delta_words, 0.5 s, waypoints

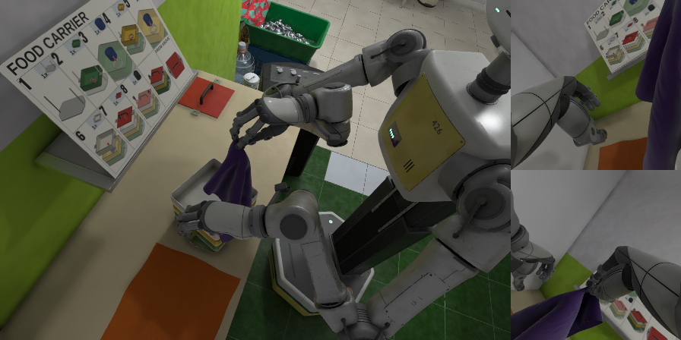R 41 528 420, -67 71 -22, -68 -70 -22, 0, tips 18 45 134, 27 56 136, 6 63 133, -11 54 131. L -36 646 260, -43 90 4, 90 44 -7, 49, tips 13 -18 134, 25 -84 135, 7 -83 135, -12 -84 131. Base. Camera 1817, 11 83 54, 99 -14 0

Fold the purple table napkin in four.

R right 0 tipaway 0t502517493i495486494r500500500 L near 1 tipaway 0 close 1t500500500i500500500m500500500r500500500 B441387424
